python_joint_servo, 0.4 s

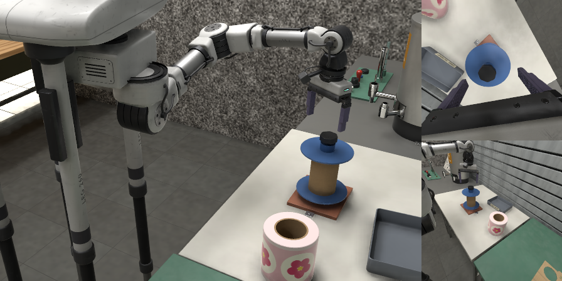R joints -83 102 79 99 -104 -99 109, 663 266 265, -1 0 -100, -79 61 1, 110. Torso joints 642. Base. Camera 755 -974 867, -28 82 -49, 94 33 0
arm.servo_j([-1.447, 1.781, 1.376, 1.725, -1.813, -1.733, 1.907])
arm.gripper.move(0.110)
torso.move(0.642)
base.move(0.000, 0.000, 0.000)

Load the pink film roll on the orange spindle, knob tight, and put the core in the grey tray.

arm.servo_j([-1.426, 1.756, 1.402, 1.715, -1.781, -1.714, 1.904])
arm.gripper.move(0.070)
